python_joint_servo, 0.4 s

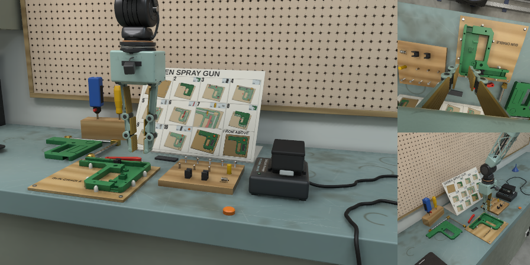R joints 0 45 105 1 30 -1, 793 -4 90, 0 1 -100, 0 100 1, 30. Torso joints 164. Camera -65 -394 349, 94 25 -24, 26 -97 1
arm.servo_j([0.008, 0.784, 1.839, 0.014, 0.516, -0.018])
arm.gripper.move(0.030)
torso.move(0.164)

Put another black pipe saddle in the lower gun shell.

arm.servo_j([0.127, 0.767, 1.864, -0.003, 0.506, -0.113])
